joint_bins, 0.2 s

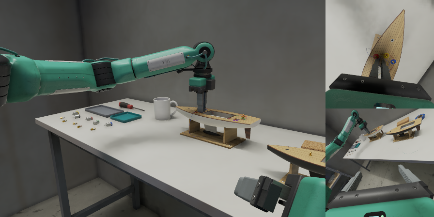R joints 44 21 -21 98 -88 87 -15, 608 -66 975, -2 90 -43, 89 -18 -42, 110. L joints 71 66 -58 70 -104 103 143, 602 634 907, -3 2 -100, 60 80 0, 8. Torso joints 535. Camera 477 -300 1153, -2 97 -25, 100 1 -4

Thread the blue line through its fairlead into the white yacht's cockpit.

128 128 128 128 128 128 128 255 128 128 128 128 128 128 128 12 128
